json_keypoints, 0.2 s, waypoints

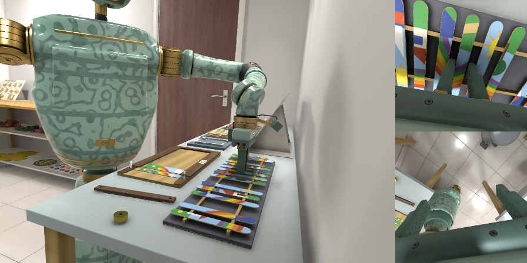R 529 -355 324, 0 0 -100, 0 -100 0, 110. L 441 333 30, 0 0 -100, 63 -78 0, 21. Base. Camera 946 -106 240, -86 48 -16, 48 87 5
{"right": {"points": [528.7, -355.0, 444.3, 528.6, -290.0, 324.3, 528.6, -420.0, 324.3]}, "left": {"points": [440.8, 332.5, 150.2, 453.8, 317.1, 30.1, 428.1, 349.2, 30.2]}, "base": [0.0, 0.0, 0.000]}

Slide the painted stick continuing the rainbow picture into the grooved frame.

{"right": {"points": [528.5, -355.0, 444.3, 528.5, -290.0, 324.3, 528.5, -420.0, 324.3]}, "left": {"points": [441.7, 333.2, 148.2, 454.7, 317.5, 28.2, 428.9, 349.5, 28.2]}}
